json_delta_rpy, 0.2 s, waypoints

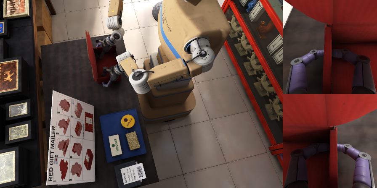R 508 -126 13, 68 -2 -74, -5 -100 -2, 6, tips 0 -9 129, 0 14 129. L 501 90 17, 70 1 -71, 0 -100 -2, 5, tips 0 10 129, 0 -11 130. Base. Camera 441 700 1191, -13 -38 -92, -97 23 4

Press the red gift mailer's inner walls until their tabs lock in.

{"right": {"position": {"x": -4.3, "y": -1.6, "z": -13.5}, "rotation": {"roll": -2.2, "pitch": -3.9, "yaw": 1.2}, "grip": 0.00, "thumb": {"thumb_x": 0.0, "thumb_y": 1.6, "thumb_z": -0.5}, "index": {"index_x": 0.0, "index_y": -6.3, "index_z": -1.9}}, "left": {"position": {"x": -0.9, "y": -0.6, "z": -3.8}, "rotation": {"roll": -0.1, "pitch": -1.2, "yaw": -0.2}, "grip": 0.00, "thumb": {"thumb_x": 0.0, "thumb_y": -1.7, "thumb_z": -1.0}, "index": {"index_x": 0.0, "index_y": 6.5, "index_z": -3.0}}, "base": {"forward": -0.1, "left": 0.0, "turn_left": 0.0}}
